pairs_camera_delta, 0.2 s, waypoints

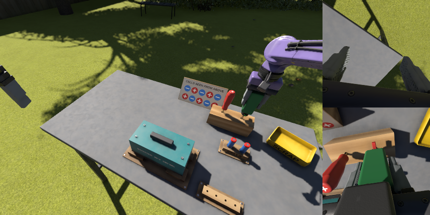R 366 -20 583, -1 71 71, 89 32 -31, 46. L -419 -18 385, 0 70 71, -100 -3 3, 94. Base. Head 3 45. Camera 570, 0 -70 -71

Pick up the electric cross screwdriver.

R: position x=+0 y=-29 z=-29 rotation rx=+0.1 ry=+0.0 rz=+0.0 grip=-10 | L: position x=+0 y=+0 z=+0 | base forward=+0 left=+0 turn_left=+0.0
